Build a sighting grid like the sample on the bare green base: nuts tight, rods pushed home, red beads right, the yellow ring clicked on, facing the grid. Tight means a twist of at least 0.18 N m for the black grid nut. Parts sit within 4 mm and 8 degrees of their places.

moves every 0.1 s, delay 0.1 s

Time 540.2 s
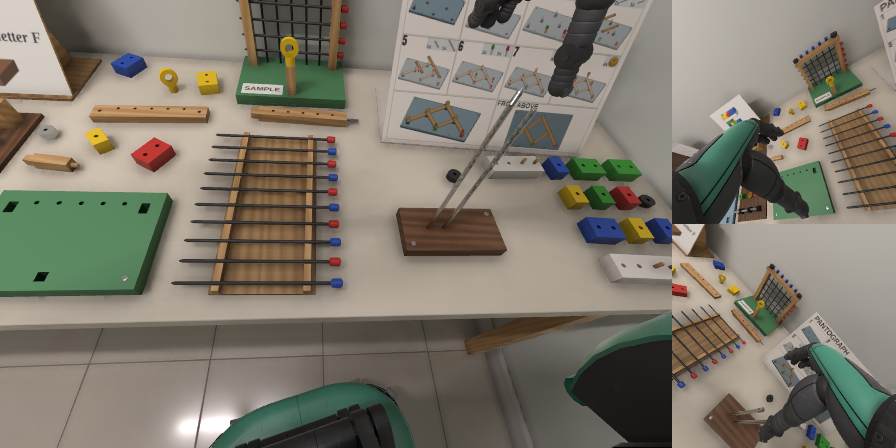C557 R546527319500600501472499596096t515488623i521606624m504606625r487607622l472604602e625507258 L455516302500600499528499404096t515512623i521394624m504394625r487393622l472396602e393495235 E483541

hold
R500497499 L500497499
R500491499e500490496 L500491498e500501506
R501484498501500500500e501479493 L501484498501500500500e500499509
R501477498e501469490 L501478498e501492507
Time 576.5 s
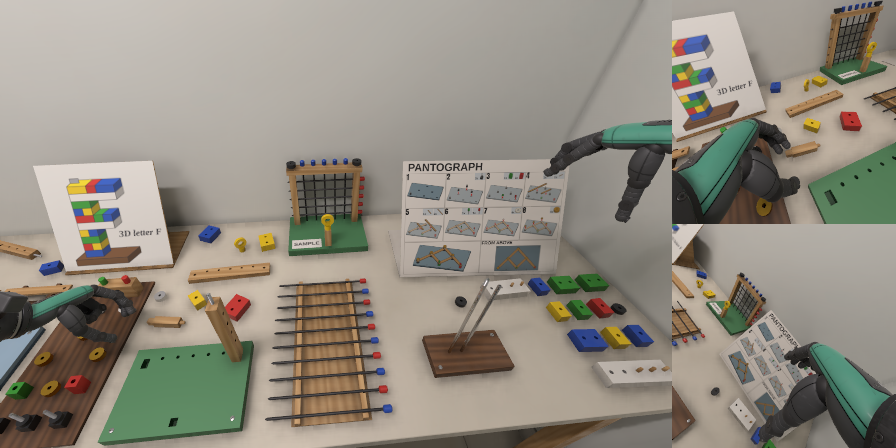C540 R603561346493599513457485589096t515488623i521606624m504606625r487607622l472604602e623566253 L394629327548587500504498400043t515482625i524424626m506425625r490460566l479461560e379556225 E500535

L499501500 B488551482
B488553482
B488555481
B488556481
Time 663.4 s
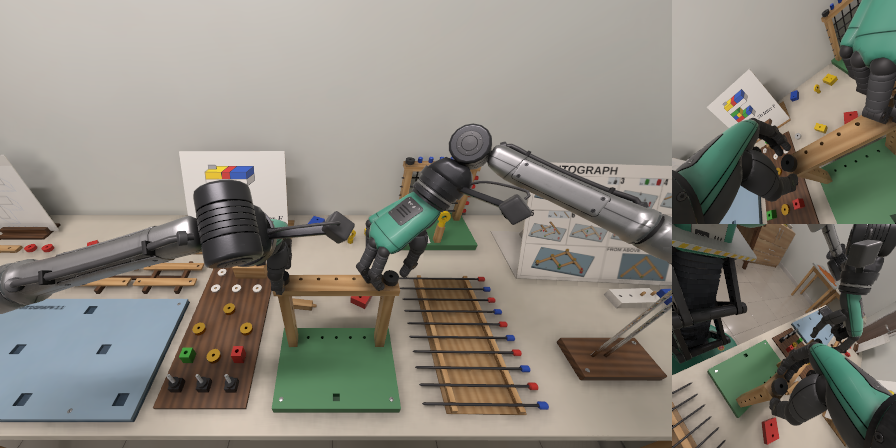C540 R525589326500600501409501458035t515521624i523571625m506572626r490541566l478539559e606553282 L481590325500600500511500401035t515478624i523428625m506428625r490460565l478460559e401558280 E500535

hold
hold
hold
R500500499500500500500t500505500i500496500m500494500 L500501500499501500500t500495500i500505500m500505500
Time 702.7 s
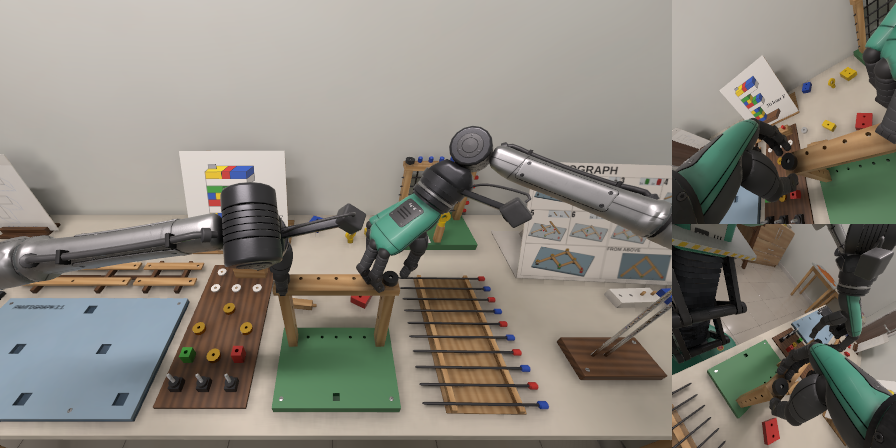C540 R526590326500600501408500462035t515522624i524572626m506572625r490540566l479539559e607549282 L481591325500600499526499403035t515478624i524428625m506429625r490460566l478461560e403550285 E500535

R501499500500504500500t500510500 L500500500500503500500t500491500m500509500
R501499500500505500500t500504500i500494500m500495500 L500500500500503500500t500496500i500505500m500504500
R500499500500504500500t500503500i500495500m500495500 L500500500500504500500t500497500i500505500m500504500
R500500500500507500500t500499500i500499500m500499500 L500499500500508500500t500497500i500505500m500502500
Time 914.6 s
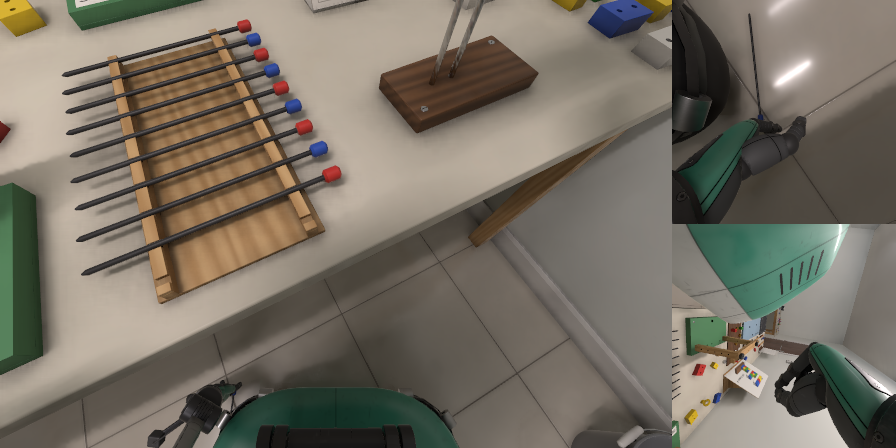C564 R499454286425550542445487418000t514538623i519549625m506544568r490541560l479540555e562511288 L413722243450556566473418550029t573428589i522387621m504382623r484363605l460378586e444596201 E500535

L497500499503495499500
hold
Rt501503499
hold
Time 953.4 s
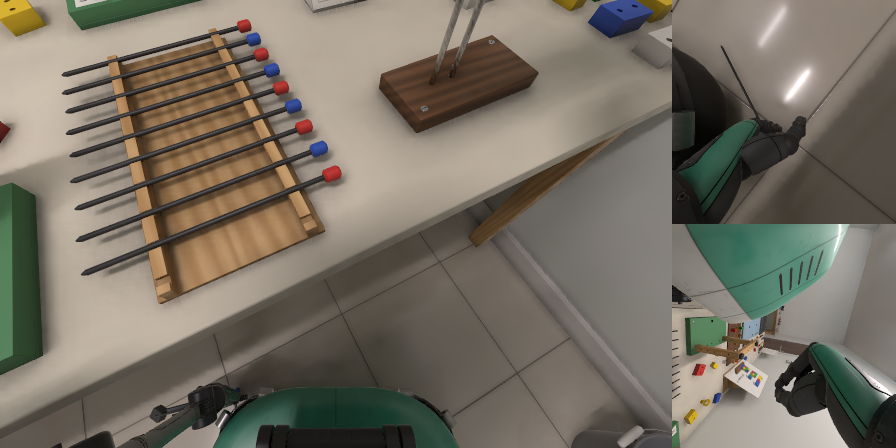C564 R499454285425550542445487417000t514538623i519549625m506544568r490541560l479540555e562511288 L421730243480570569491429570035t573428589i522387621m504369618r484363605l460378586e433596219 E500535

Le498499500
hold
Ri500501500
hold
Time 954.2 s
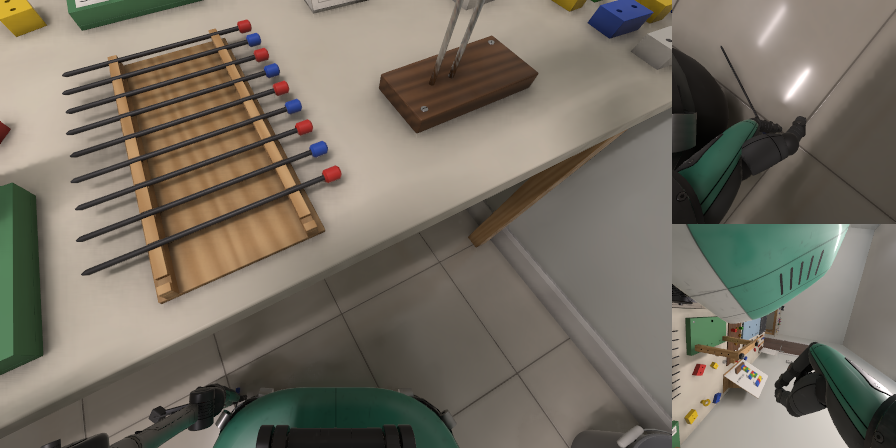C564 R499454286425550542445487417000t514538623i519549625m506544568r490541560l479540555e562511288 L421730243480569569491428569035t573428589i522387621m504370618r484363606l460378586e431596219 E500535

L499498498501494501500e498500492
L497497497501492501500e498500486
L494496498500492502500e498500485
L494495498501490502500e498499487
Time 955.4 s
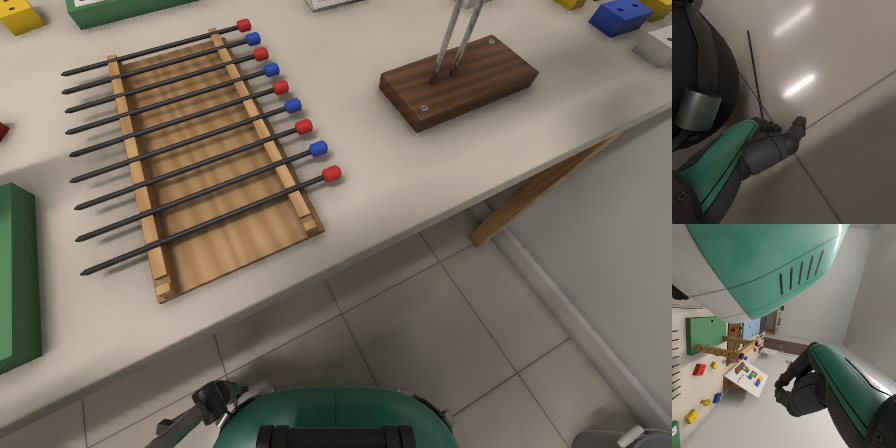C564 R499454285425550542445487418000t514538623i519549625m506544568r490541560l479540555e562511288 L418727242454566560474426562035t573428589i522387621m504370618r484363606l460378586e434596213 E500535

L500503500
hold
L500502500
L500502499
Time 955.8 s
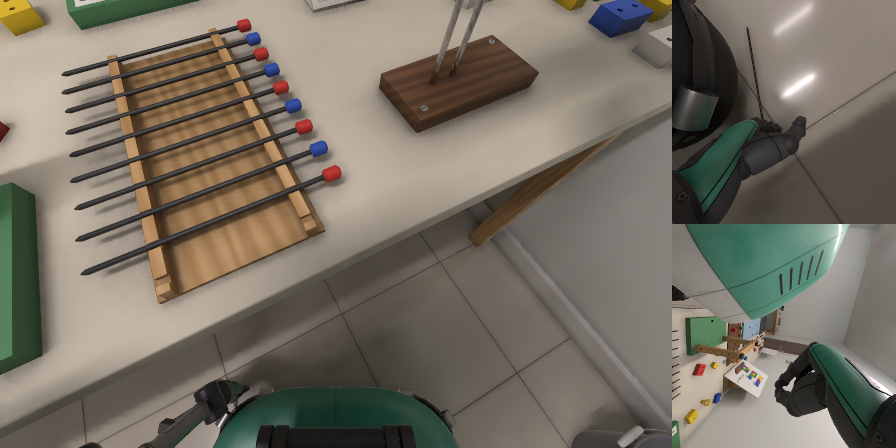C564 R499454285425550542445487418000t514538623i519549625m506544568r490541560l479540555e562511288 L418729243455566560473426561035t573428589i522387621m504370618r484363606l460378586e436597216 E500535

L500502500
hold
hold
L500501500r501501500
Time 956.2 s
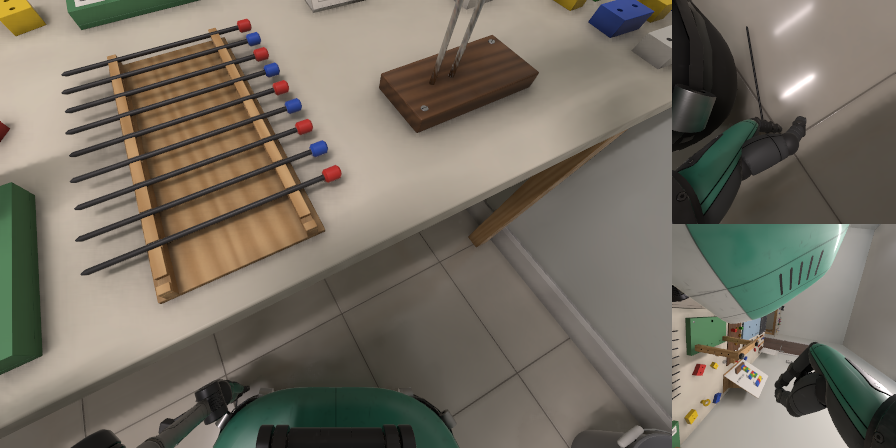C564 R499454285425550542445487418000t514538623i519549625m506544568r490541560l479540555e562511288 L418729242455566560473426561035t573428589i522387621m504370618r484363605l460378586e439597219 E500535

Lm500500501
Lm500501501
Lr501500501
L500499500
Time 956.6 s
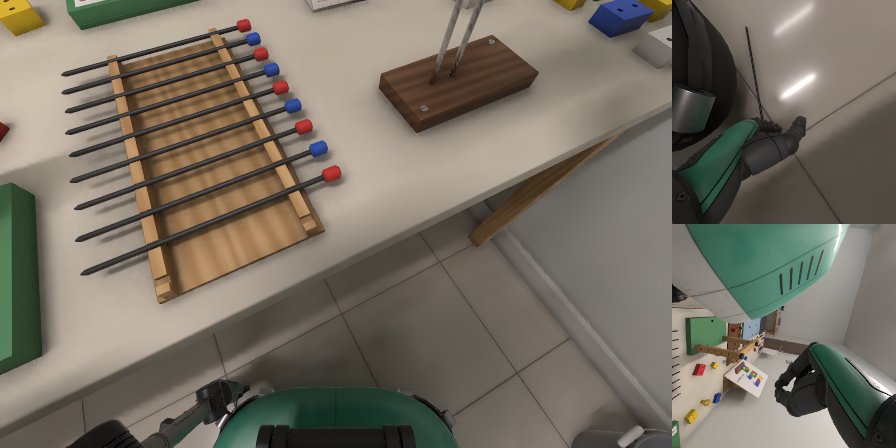C564 R499454286425550542445487418000t514538623i519549625m506544568r490541560l479540555e562511288 L418730242455566560473426562035t573428589i522387621m504370619r484364605l460378586e441597221 E500535

Lr501501501
hold
Lr501501501
Ri500502500
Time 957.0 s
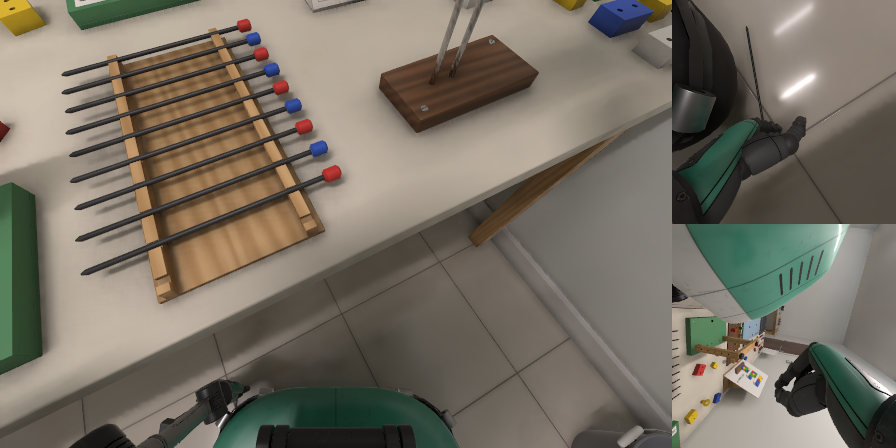C564 R499454286425550542445487418000t514538623i519549625m506544568r490541560l479540555e562511288 L418730242455566560473426561034t573428589i522387621m504371619r484364606l460378586e440597220 E500535

Lr502501501
hold
hold
hold
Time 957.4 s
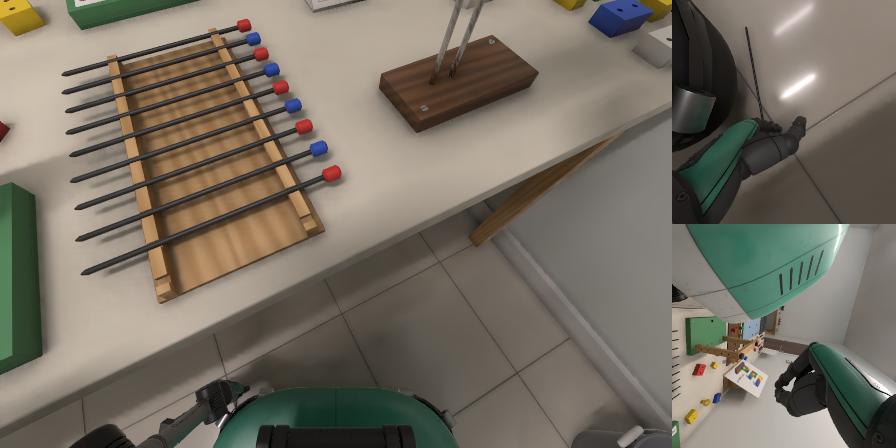C564 R499454285425550542445487418000t514538623i519549625m506544568r490541560l479540555e562511288 L418730242455566560473426561034t573428589i522387621m505371619r485364606l460378586e440597220 E500535

L500500502500503500500
L501500503500505500500
L502499503500507500500
L502499503500507501500
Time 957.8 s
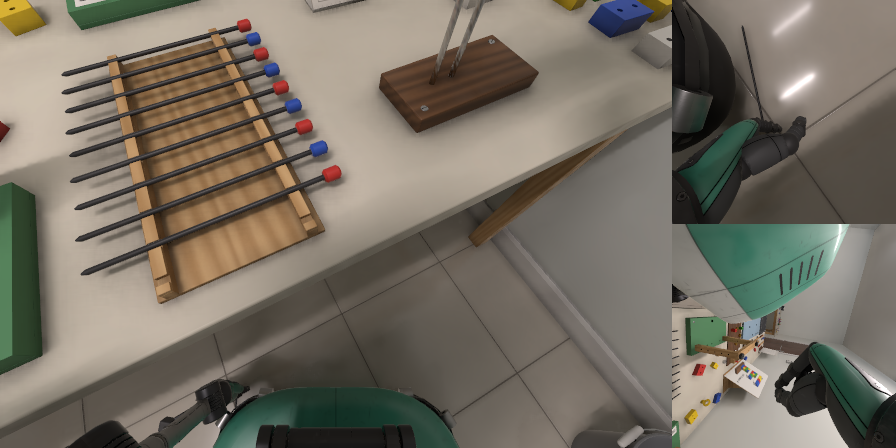C564 R499454285425550542445487418000t514538623i519549625m506544568r490541560l479540555e562511288 L419730243457566561475426562034t573428589i522387621m505371619r485364606l460378586e440597221 E500535

L501499503500507501500r501501501
L501499504500507500500
L501499503500507500500
L501500503501507500500
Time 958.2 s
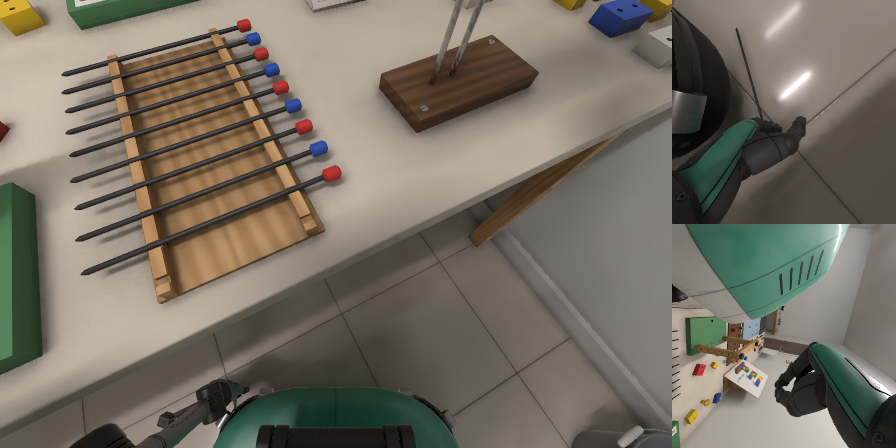C564 R499454286425550542445487418000t514538623i519549625m506544568r490541560l479540555e562511288 L420730244463566565482426565034t573428589i522387621m505371619r485364606l460378586e439597220 E500535

L502500504501507500500
L502499504500506500500
L501499502500504501500e501500500
hold
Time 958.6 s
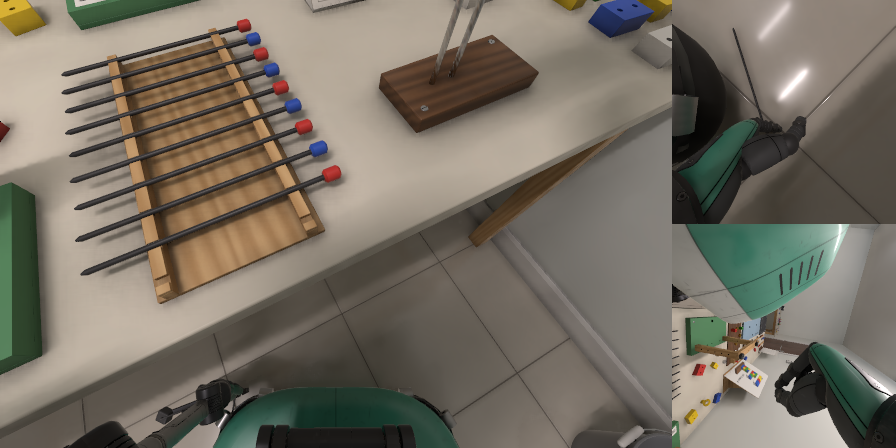C564 R499454286425550542445487418000t514538623i519549625m506544568r490541560l479540555e562511288 L421730246470566568488426566034t573428589i522387621m505371619r485364606l460378586e439597220 E500535

hold
Lm500499500
hold
L500498500
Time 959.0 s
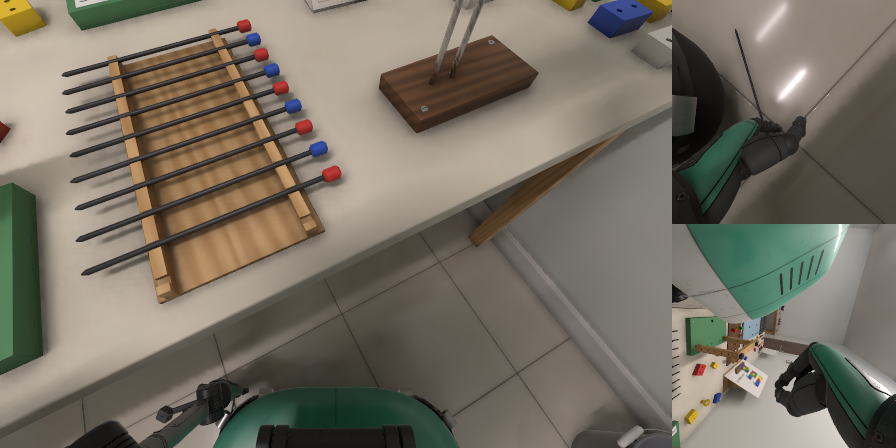C564 R499454286425550542445487417000t514538623i519549625m506544568r490541560l479540555e562511288 L421730246470566569489426566034t573428589i522387621m505371619r485364607l460378586e440597221 E500535

L500496501
Ri500502500 L499494500
L500493500m499500500
L500495500
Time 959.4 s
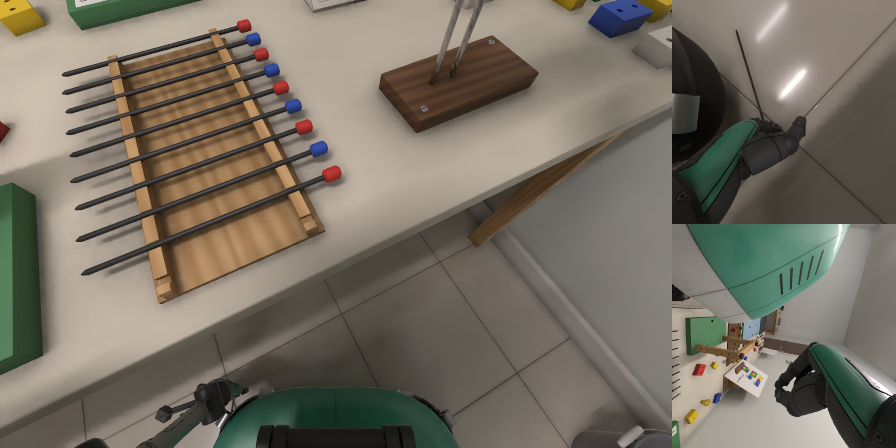C564 R499454286425550542445487417000t514538623i519549625m506544568r490541560l479540555e562511288 L421729246470566569489426566035t573428589i522387621m505371619r486365607l460378586e436597216 E500535

hold
L500499500
hold
hold
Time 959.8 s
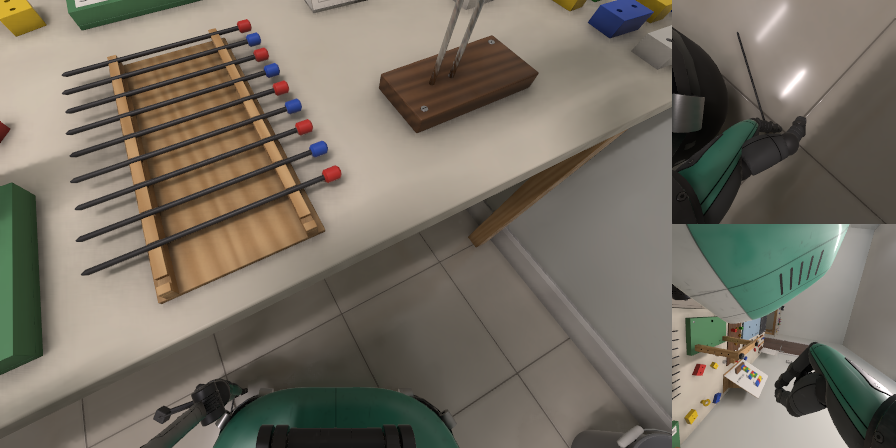C564 R499454286425550542445487418000t514538623i519549625m506544568r490541560l479540555e562511288 L421727246470566569489426566035t573428589i522387621m504371619r486365607l460378586e433596213 E500535

Ri500503500
hold
Rt500502499
L500498500
L500494500
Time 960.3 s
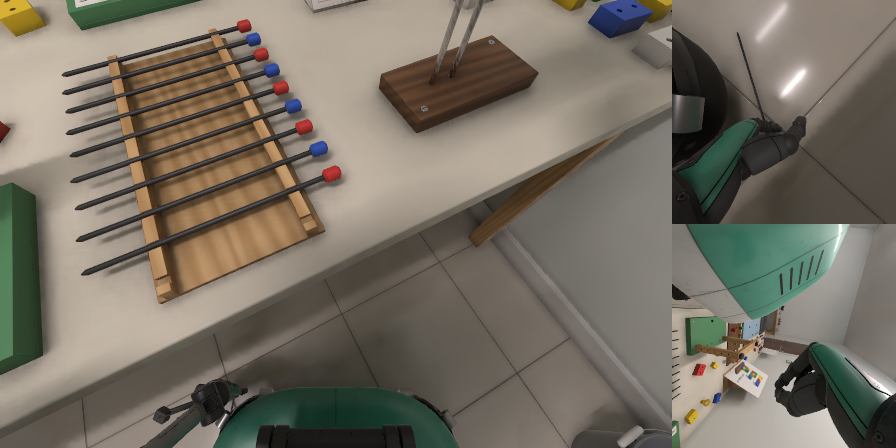C564 R499454286425550542445487418000t514538623i519549625m506544568r490541560l479540555e562511288 L421727246470566569489426566035t573428589i522387621m504371619r486365607l460378586e433596213 E500535

Ri500502500 L499491500
L497492502e493497486
L497494507501500499500e507500486
L496496506501500500500e520502483
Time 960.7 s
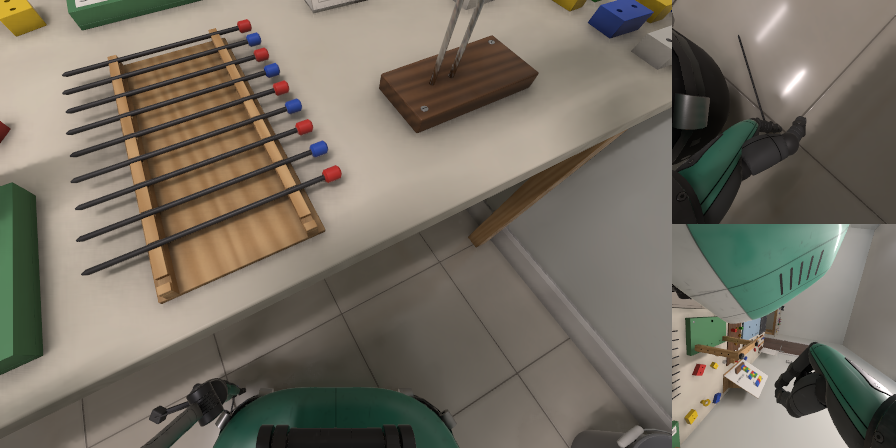C564 R499454286425550542445487417000t514538623i519549625m506544568r490541560l479540555e562511288 L420724247470566569489426566035t573428589i522387621m504371619r486365607l460378586e429595208 E500535

L494497501e520502486
L495498497
Rt501503500i499502500
hold
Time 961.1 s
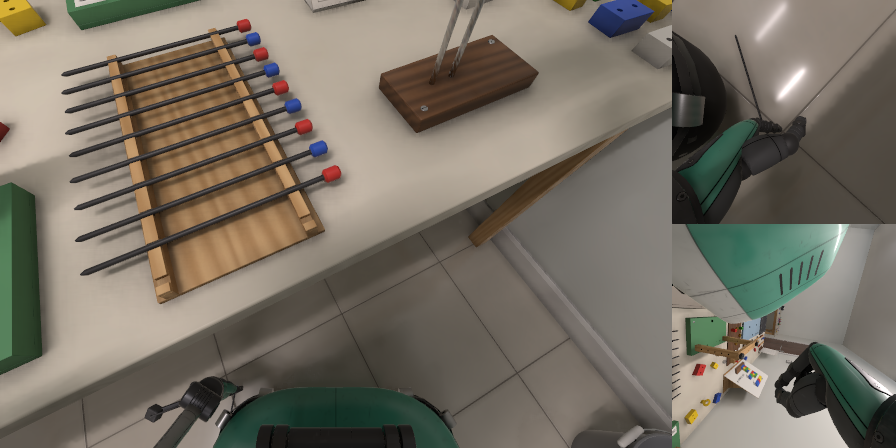C564 R499454286425550542445487418000t514538623i519549625m506544568r490541560l479540555e562511288 L418723247470566569489426566035t573428589i522387621m504371619r486365607l460378586e435595203 E500535

L500500500t502499497i500498499m500502501r499498498
Rt501503499i500502500 Li501499499m500504502r498497497
Ri500502500 Lt502499497i502499499m499504502r497497497
Ri500502500 Lt502499497i502498499m499504502r498497497
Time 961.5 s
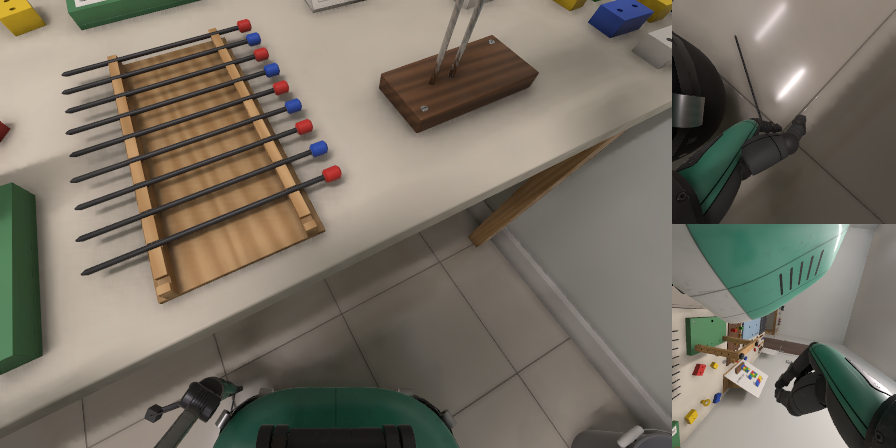C564 R499454286425550542445487418000t514538623i518549625m506544568r490541560l479540555e562511288 L418723247470566569489425566032t575427587i523387621m504373621r485363605l460378586e435595203 E500535

Ri500502500 Li501498499m499504502r499497497
Ri500502500 Li500498499m500504502r499497497
Ri500502500 Lt501499499i500498499m500504502r499497497
Ri500502500 Li500498499m500504502r499497497
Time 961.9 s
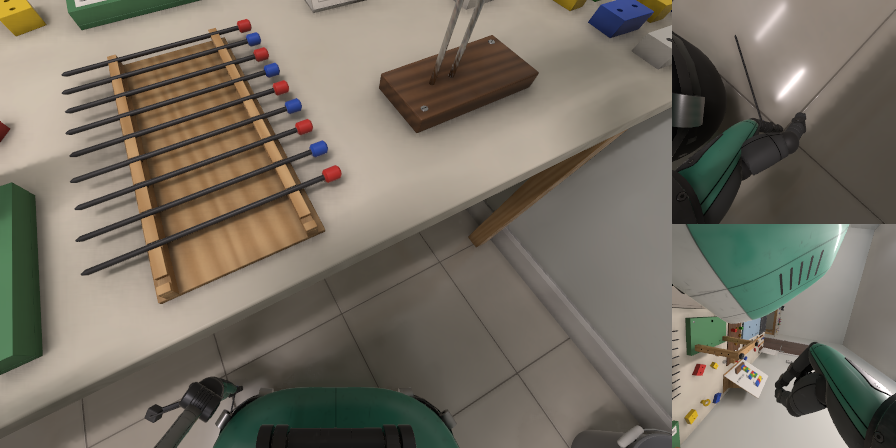C564 R499454286425550542445487418000t514538623i518549625m506544568r490541560l479540555e562511288 L418723247470566569489425566028t576426584i524388622m503378623r483359602l460378586e435595203 E500535

Ri500502500 Lt501499499i500498499m500504502r500497497
Ri500502500 Lm500504501
Lt500500499m500504501r500498498
Lm500504501
Lm500504501
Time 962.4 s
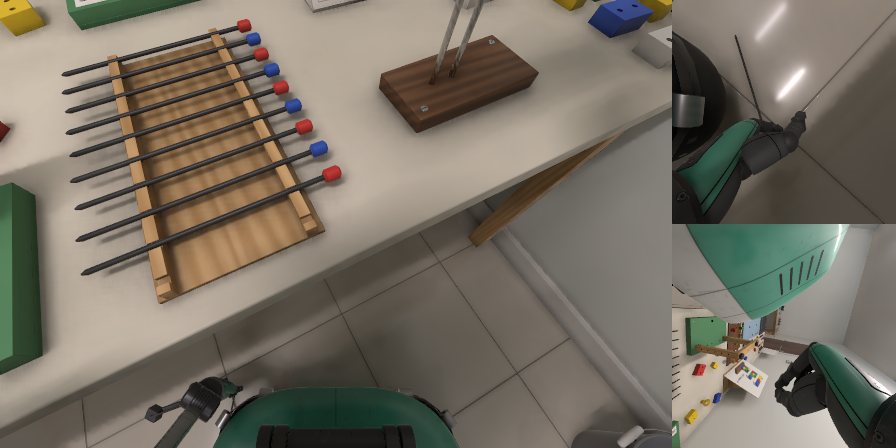C564 R499454286425550542445487418000t514538623i518549625m506544568r490541560l479540555e562511288 L418723247470566569489425566024t577425583i523388622m503384625r482355598l460378586e435595203 E500535

Lm500504501
Lm500504501 B498496500
Lm500504501 B493489500
Lm500504501 B490484500
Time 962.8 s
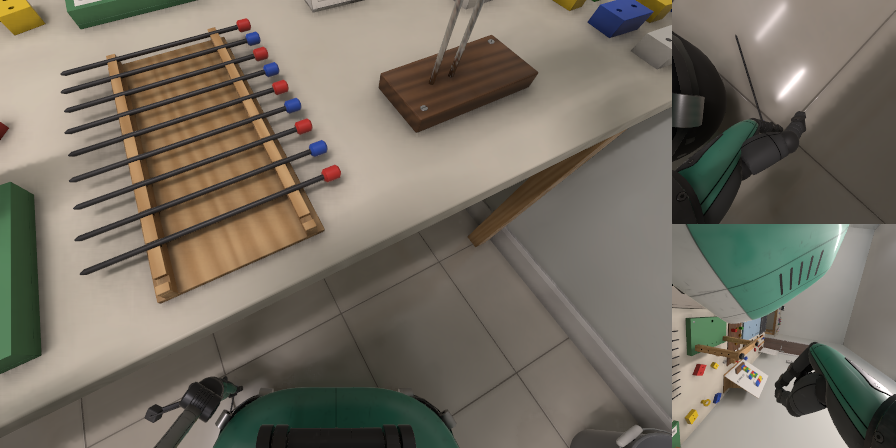C564 R499454286425551542445487418000t514538623i518549625m506544568r490541560l479540555e562511288 L419724247470566569489426566022t577426583i523388622m503389626r482355597l460378586e435595203 E500535

Lm500504501 B492487500
Lm500504501
Lm500504501
Lm500504501
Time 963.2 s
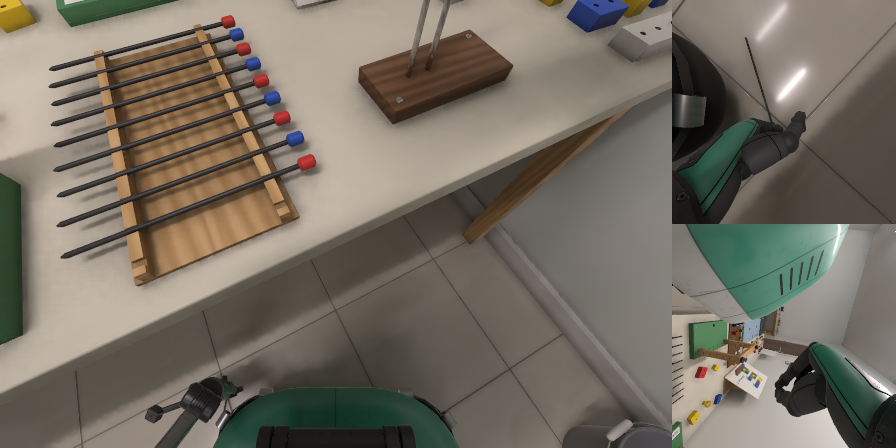C564 R499454285424550542445487418000t514538623i518549625m506544568r490541560l479540555e562511288 L418723248470565569489425566020t577426583i523388622m504393628r482355597l460378586e435595203 E500535

Lm500504501
Lm500504501
Lm500504501
Lm500504500
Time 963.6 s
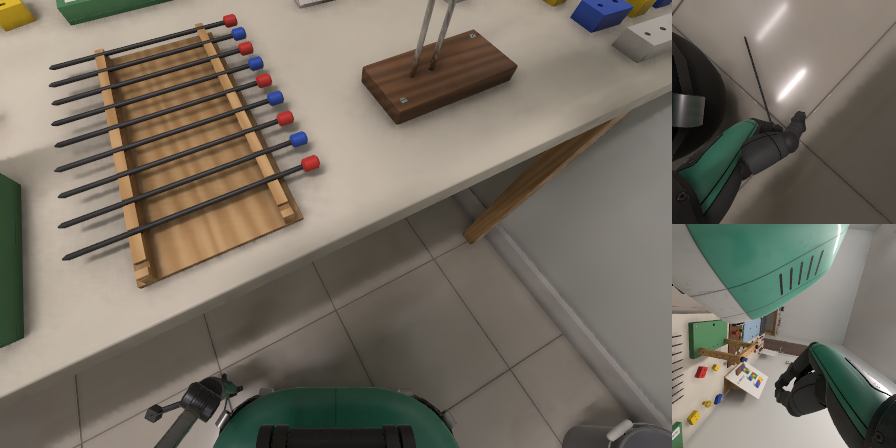C564 R499454285425550542445487417000t514538623i518549625m506544568r490541560l479540555e562511288 L418723248470566569489425566017t577426583i523388622m504398629r482355597l460378586e435595203 E500535

Lm500504500
Ri500503500 Lm500504500
Rt501502499 Lm500504500
Li499498499m500504500
Ri500502500 Li500498499m500504500
Lm500504500
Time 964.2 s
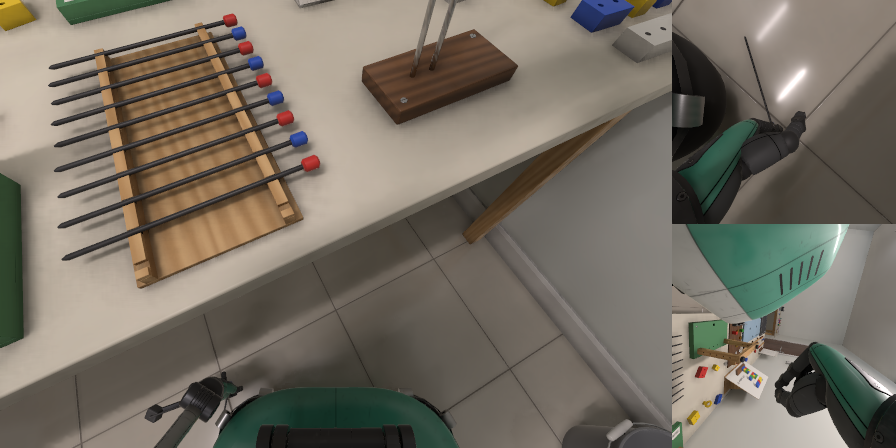C564 R499454286425550542445487418000t514538623i519549625m506544568r490541560l479540555e562511288 L418723247470566569489425566014t577426583i523388622m504406629r482355597l460378586e435595203 E500535

hold
Lm500502500
Lm500502500
hold
hold
Rt501503499
hold
hold
Lt499501502i500498499
hold
Li501498499
hold
Ri500502500
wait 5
L500499502501502501500
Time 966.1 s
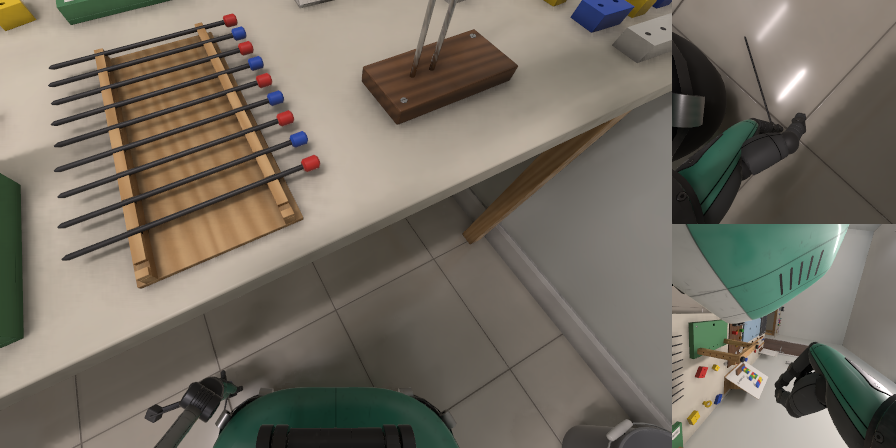C564 R499454286425550542445487418000t514538623i519549625m506544568r490541560l479540555e562511288 L418723247470566569489425566012t576427585i524388622m504410629r482355597l460378586e435595203 E500535

L500498506502506501500
L500497509503510502500
L500496513503514503500
L502495516504518504500
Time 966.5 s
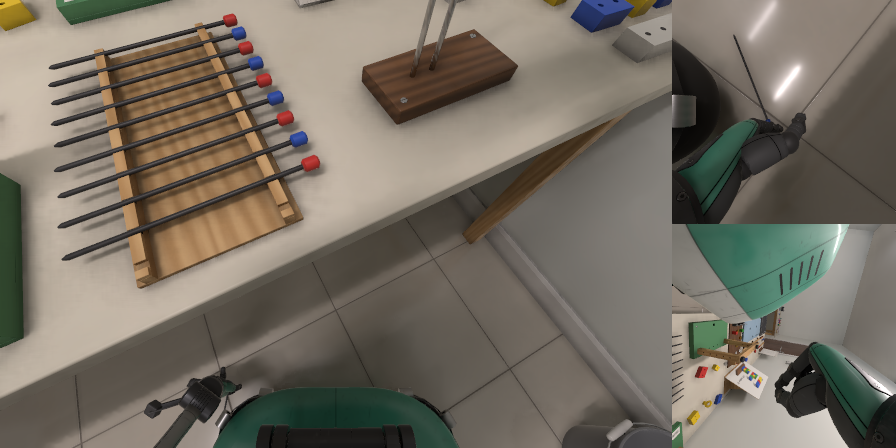C564 R499454286425550542445487418000t514538623i519549625m506544568r490541560l479540555e562511288 L418722250476563574497423564012t576427585i524388622m504410629r482355597l460378586e435595203 E500535

L504493519506523505500
L508493520506527505500
L512493520506530505500
L516492519506533505500
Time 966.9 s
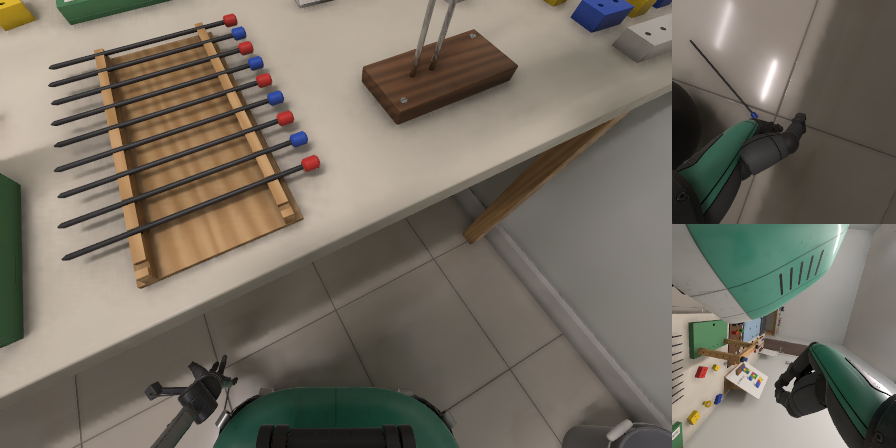C564 R499454286425550542445487417000t514538623i519549625m506544568r490541560l479540555e562511288 L422720259499556583523420555013t576427585i524388622m504410629r482355597l460378586e434595203 E500535

L521493514505536505500
L525494509503539505500
L528496504502541505500
L529499497501542505500e496499500
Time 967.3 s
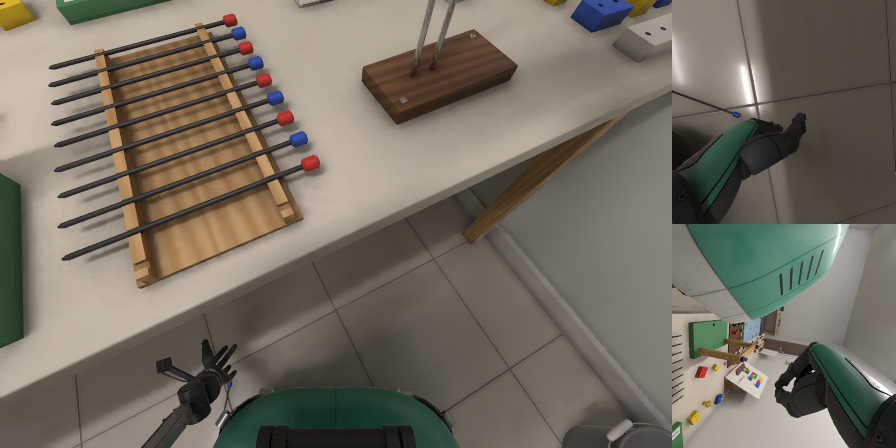C564 R499454286425550542445487417000t514538623i519549625m506544568r490541560l479540555e562511288 L432717264538553576551420530013t576427585i524388622m504410629r482355597l460378586e432595203 E500535

L529501488499543505500e500500499
L526504479497545505500e498499499
L521505473495545506500e496499500
L515507467494543506500e496499500
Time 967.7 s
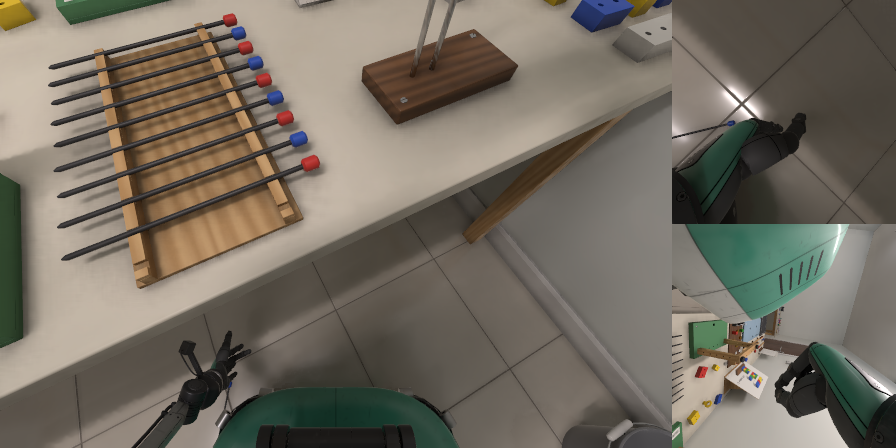C564 R499454285425550542445487417000t514538623i519549625m506544568r490541560l479540555e562510288 L445718257571557540564424494013t576427585i524388622m504410629r482355597l460378586e431594203 E500535

L508507463492541507500e496498500
L500507461491539507500e495498501
L494506462491537508500e496498501
L488506463490534508500e496499501
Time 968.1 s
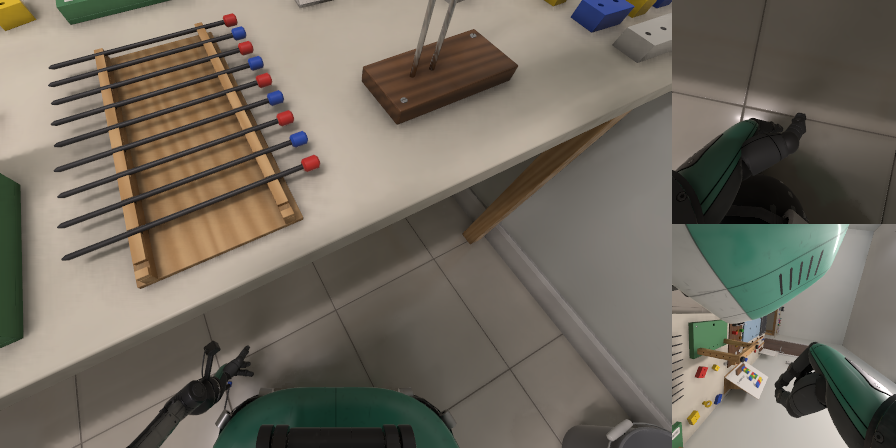C564 R499454285425550542445487417000t514538623i519549625m506544568r490541560l479540555e562511288 L447721240574566490560427467013t576427585i524388622m504410629r482355597l460378586e429594203 E500535

L484504466490531509500e497499500
L480503471491527508500e497499500
L480501475492523508500e498499500
L481501480493519507500e498500501
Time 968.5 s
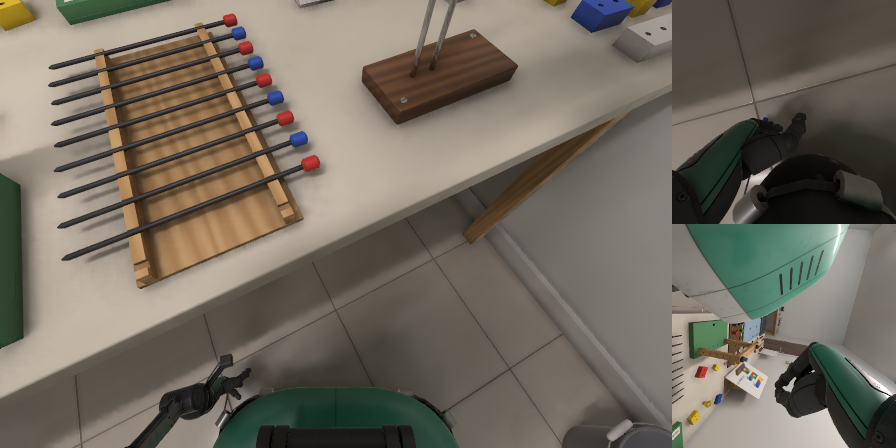C564 R499454285425550542445487417000t514538623i519549625m506544568r490541560l479540555e562511288 L440723225555570453551428452013t576427585i524388622m504410629r482355597l460378586e428594203 E500535

L484499485494516506500e498499501
L487499489495512504500e499500501
L491499493497508503500
L496500496
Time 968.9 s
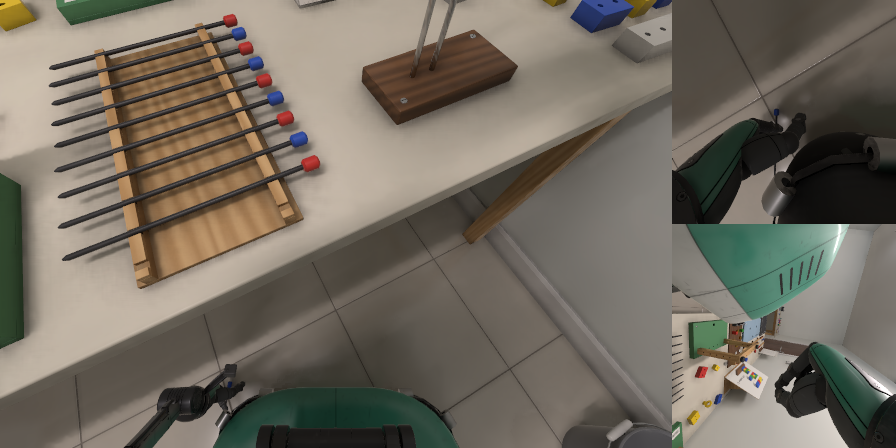C564 R499454286425550542445487417000t514538623i519549625m506544568r490541560l479540555e562511288 L433723218538569438546428448013t576427585i524388622m504410629r482355597l460378586e427594204 E500535

hold
hold
L501503499501500500500i500493496m500504498
L502506498
L502508497502500501500i500493496m500504498
